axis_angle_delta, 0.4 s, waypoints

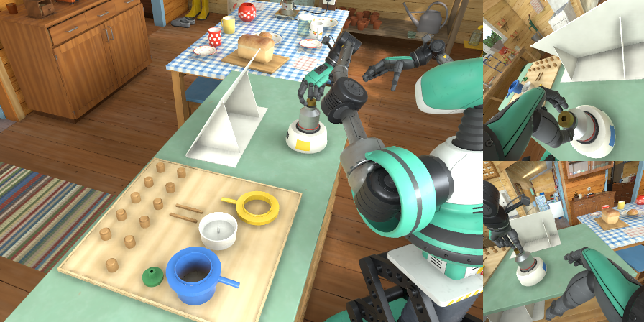R 637 -200 201, -28 71 -65, 92 39 4, 96, tips 15 -12 123, 21 106 124, 4 106 125, -13 107 122, -28 104 102. L 637 80 184, 1 0 -100, 4 -100 0, 40, tips 15 -19 124, 24 -74 125, 6 -74 125, -10 -40 66, -22 -39 59. Base. Camera -385 715 858, 73 -27 -63, -35 -94 0

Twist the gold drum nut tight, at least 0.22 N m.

right position: 0.0 0.0 0.1; thumb: 0.0 0.0 0.0
left position: 0.0 0.1 0.0; rotation: 0.00 0.00 -1.00 9.0; gripper: 1.3; thumb: 0.0 -0.7 0.0; index: 0.0 0.8 0.0; middle: 0.0 0.7 0.0; ring: 0.0 0.0 -0.1; little: 0.0 0.0 -0.1
base: 0.0 0.0 0.0
